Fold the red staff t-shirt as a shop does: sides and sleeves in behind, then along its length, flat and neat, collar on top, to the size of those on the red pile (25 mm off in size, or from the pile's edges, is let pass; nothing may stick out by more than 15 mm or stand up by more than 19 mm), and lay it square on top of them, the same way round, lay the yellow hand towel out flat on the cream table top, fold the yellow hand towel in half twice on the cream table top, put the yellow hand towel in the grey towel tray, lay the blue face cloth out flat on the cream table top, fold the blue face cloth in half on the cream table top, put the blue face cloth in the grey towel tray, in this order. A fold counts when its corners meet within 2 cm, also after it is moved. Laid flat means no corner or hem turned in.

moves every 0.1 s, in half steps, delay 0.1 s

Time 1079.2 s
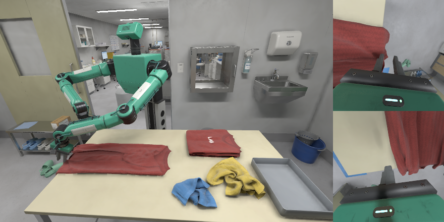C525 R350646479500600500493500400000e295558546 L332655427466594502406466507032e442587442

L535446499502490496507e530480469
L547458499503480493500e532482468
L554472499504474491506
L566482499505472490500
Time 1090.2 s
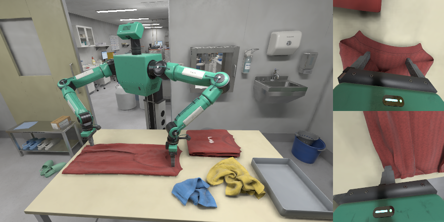C525 R357662469500600495492495400000e303568535 L505664430499600500493500400105e573551456

R499500503
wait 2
R500500493500500500518
R499498484500500500527
R498498485
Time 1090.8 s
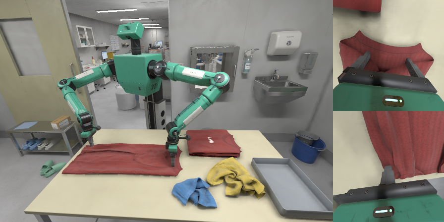C525 R357662467500600495493495400008e303568534 L505664431500600500493500400105e573551456

R498498489500500500517
R500498493
R497498492500500500509
R497498492
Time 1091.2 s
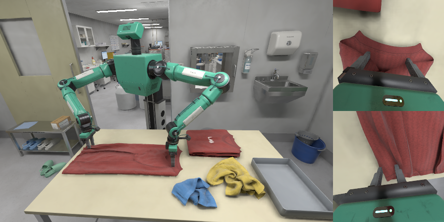C525 R357662465500600495493495400044e304569533 L505664430499600500493500400105e573551456

R499498491500500500509
R500498493
R500498493498500501509
R499498491
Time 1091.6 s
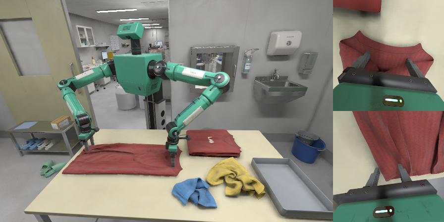C525 R357662462500600495492495400062e305569531 L505664430499600500493500400105e573551456

R497498492500500500509
R497498492
R499498491500500500509
R499498491
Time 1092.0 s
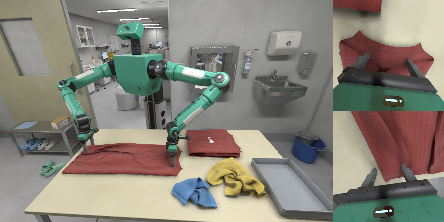C525 R357662460500600495493495400080e306569530 L505664430499600500493500400105e573551456

R500498493500500500509
R500498493
R500498493
R498498497
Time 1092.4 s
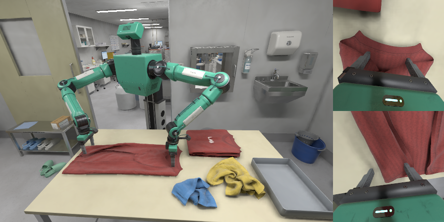C525 R357662458500600496493496400090e307569528 L505664430499600500493500400105e573551456

hold
hold
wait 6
L501496502499500498497
R501494502 L501488502499502498500
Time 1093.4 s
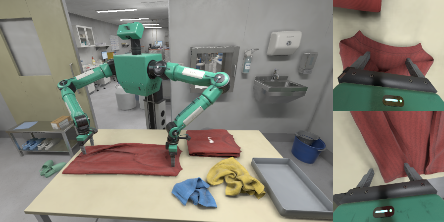C525 R356662457500600495493495400090e307569528 L505664430499600500493500400105e573551456

R499490503 L498472501
R499486503 L494458501498504501496
R499480506502500499500 L484448501498510501497
R499476506503500501500 L473444498499514498496
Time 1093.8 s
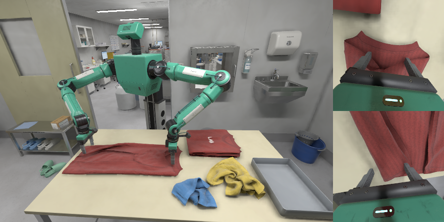C525 R357660457500600496492496400090e306568528 L504659430500600500491500400098e574548457

R500478504503500501500 L455454495499522498500
R500482504 L438468492500528500496
R499488503503500501500 L428478491500528500500
R499490506 L420480489500526500497
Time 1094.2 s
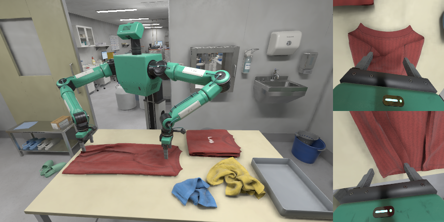C525 R357656458500600497492497400090e306566528 L495649429500600499475499403090e573550455

R499492506502500499500 L415482489500524500500
R499494506502500499500 L414486490500522500497
R501498506 L414488490500520500500
R501498506 L415488489500518500497
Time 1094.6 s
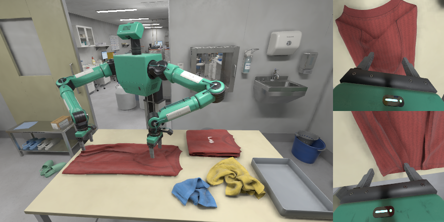C525 R356654458500600499492499400090e305565528 L477646426500600500457500410084e563563447

R500498507503500501500 L416488491500518500500
L414490490498518501497e427540459
R500500507502500499500 L414492490498518501500
R498500508 L414492490500518500497
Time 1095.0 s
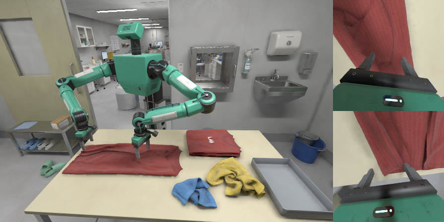C525 R357654459500600501492501400090e306564528 L458644423500600500445500417078e549573438

R499498510502500499500 L415492492500518500500
R501498509 L415492492498518501497
R501498509503500501500 L418494493498518501500
R500498512 L416494494500520500496
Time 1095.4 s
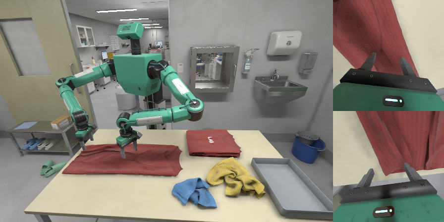C525 R356654461500600502492502400090e305564529 L437642420500600500432500426072e527581430

R500498512 L414496495500522500500
R499500513502500499500 L414498495498524501500
R499498513 L416500494498524501500
R500498512503500501500 L414502495500524500495
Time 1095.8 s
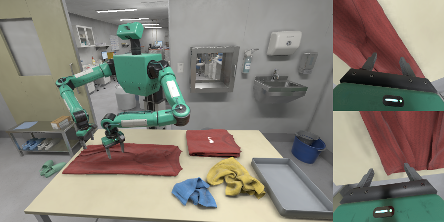C525 R356654463500600504493504400090e304564530 L418642418500600500421500439068e509585426

R499498510 L415502496500522500500
R501498509 L418504497498522501497
R501498509502500499500 L415506496498522501500
R501498509 L415506496498522501497
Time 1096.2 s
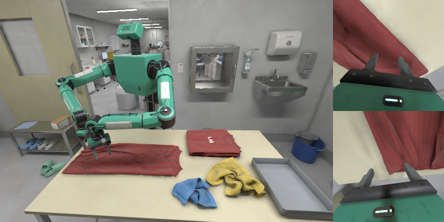C525 R356654465500600505492505400090e304564530 L401643417500600500412500452060e494585425

R501498509503500501500 L415508496498522501500
R500498507 L416510498498522501497
R501498506 L416510498498522501500
R501498506502500499500 L418512497500524500497
